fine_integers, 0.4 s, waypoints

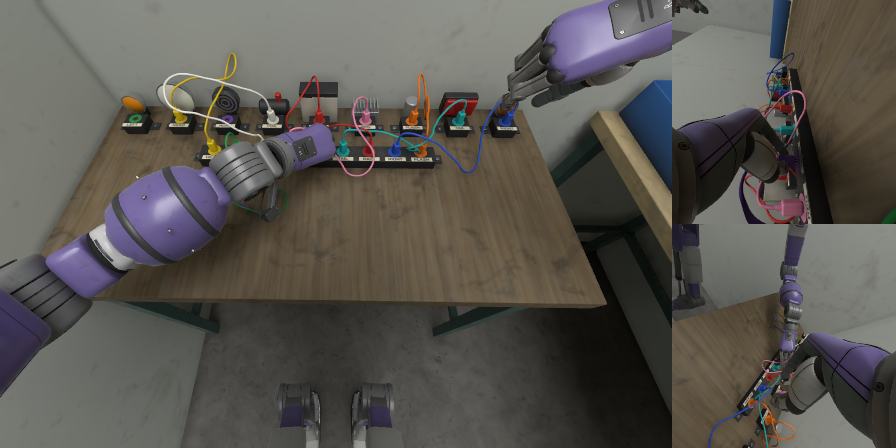R 455 -239 248, 41 4 -91, -14 99 -1, 14, tips 15 27 124, 15 68 126, 6 43 74, -10 40 66. L 571 43 45, 76 6 -65, -24 95 -20, 0, tips 9 -40 123, 15 -61 126, 7 -45 63, -10 -43 56. Base. Head 0 62. Camera 153 0 482, 47 0 -88, 0 -100 0
45548,-23916,24765,-1899,27064,216,1381,1475,2667,12404,1518,6759,12557,634,4336,7395,-1011,3995,6566,57128,4274,4545,-3838,22482,-981,0,885,-4011,12252,1540,-6102,12553,656,-4518,6270,-1015,-4318,5617,0,0,0,15,10801

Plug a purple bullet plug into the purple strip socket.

45663,-23879,24742,-1900,27074,211,1346,1396,2731,12399,1494,6816,12556,616,4275,7345,-1009,3964,6431,57152,5130,2929,-4131,22748,-1157,34,1968,-7332,10495,2253,-2441,10605,649,-4473,6305,-1007,-4157,5648,-79,14,-2,18,10796
